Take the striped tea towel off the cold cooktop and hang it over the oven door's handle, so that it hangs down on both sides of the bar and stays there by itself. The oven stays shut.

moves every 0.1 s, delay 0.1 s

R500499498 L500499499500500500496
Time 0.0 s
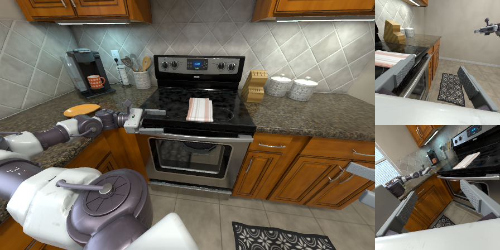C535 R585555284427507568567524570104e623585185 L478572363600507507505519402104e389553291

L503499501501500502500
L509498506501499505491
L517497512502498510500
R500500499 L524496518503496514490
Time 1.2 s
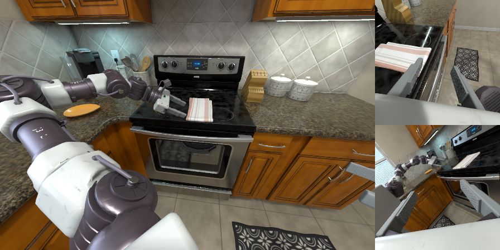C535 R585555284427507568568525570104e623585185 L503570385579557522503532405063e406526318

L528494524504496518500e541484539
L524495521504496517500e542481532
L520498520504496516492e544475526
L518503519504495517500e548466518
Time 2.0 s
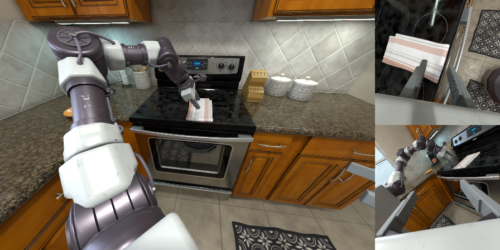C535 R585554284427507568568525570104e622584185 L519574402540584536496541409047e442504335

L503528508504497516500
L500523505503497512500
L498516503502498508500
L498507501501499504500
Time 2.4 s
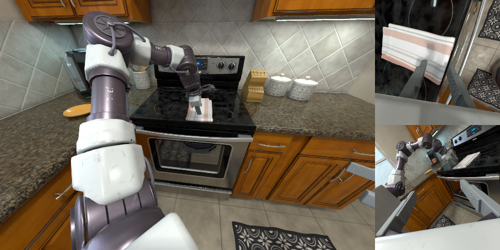C535 R584554284427507568567525570104e622584184 L519584405523588541492543410047e456501337

hold
hold
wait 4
L499498497
hold
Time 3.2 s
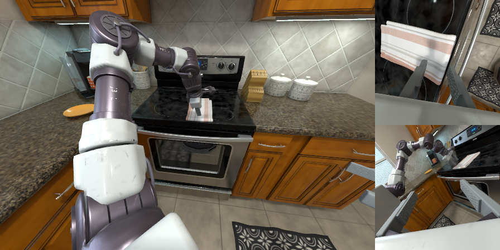C535 R585554284427507568567525570104e622584184 L519584405522589541491544410047e457501338

L499498498
hold
hold
L500506499
L500514500500501500500
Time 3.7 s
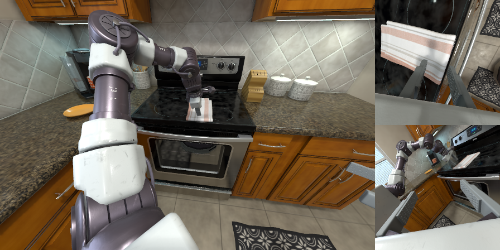C535 R585554284427507568567525570104e622584184 L519584405522589541491544410047e457501338

L499523501500502500500
L499526502
L499523502501502500500
L500518501501502500493
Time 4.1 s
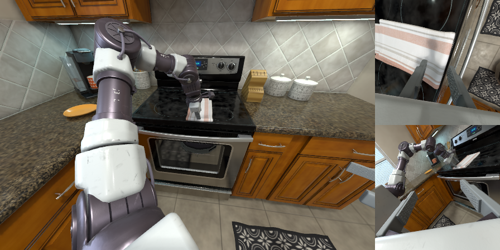C535 R585554284427507568567525570104e622584184 L519593406522589541489544411047e457505341

L500511500
L500507501500500500483
L500504501
L500504501500500500487
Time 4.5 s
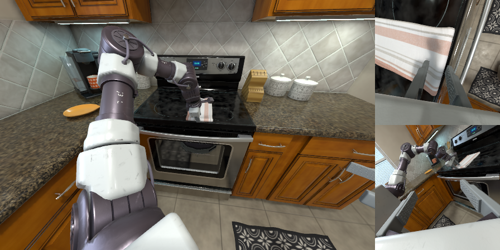C535 R585554284427507568567525570104e622584184 L519598407523588541488544411030e458508343

L500503500
L500503499500500500485
L500503498
L500504498500500500492
